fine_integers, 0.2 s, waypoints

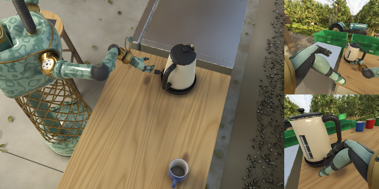R 508 -278 97, 79 2 -61, 2 -100 -1, 40, tips 12 -5 105, 18 49 106, 4 47 106. L 390 42 350, -4 -74 -67, -100 7 -1, 81, tips 13 10 103, 18 -89 104, 3 -89 105. Camera 103 -1013 1300, 21 44 -87, 90 -44 0
50777,-27760,9689,-28027,-230,-13865,4001,1241,-472,10478,1780,4895,10603,372,4681,10598,39007,4202,35023,16567,-17760,7512,8060,1268,1025,10333,1784,-8897,10429,342,-8945,10526

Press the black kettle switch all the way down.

51019,-27194,9336,-28327,-454,-13255,2633,1238,117,10526,1731,4041,10409,372,4262,10542,38991,4204,35037,16558,-17763,7529,8060,1268,1025,10333,1784,-8897,10429,342,-8945,10527
